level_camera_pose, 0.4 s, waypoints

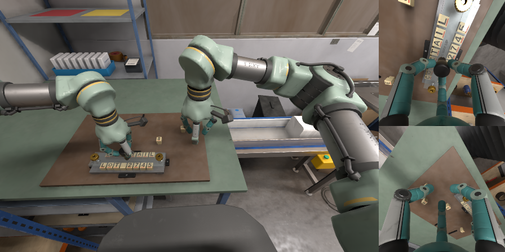R 25 366 330, 0 100 0, -93 0 -37, 38, tips 0 -27 146, 23 14 147, -23 13 147. L -225 430 307, 0 100 1, 74 1 -68, 29, tips 0 22 147, 20 -11 147, -21 -11 146. Base. Head -3 45. Camera 1430, 0 71 71, 100 0 0
R506591332500600500407500463038t500500500i500500500m500500500 L444608327500600501574501432029t500500500i500500500m500500500 B500500500 E500500

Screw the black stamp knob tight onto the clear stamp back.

R506592333500600500407500463038t500501500 L444608327500600501480501402014t500495499i496505498m506503498
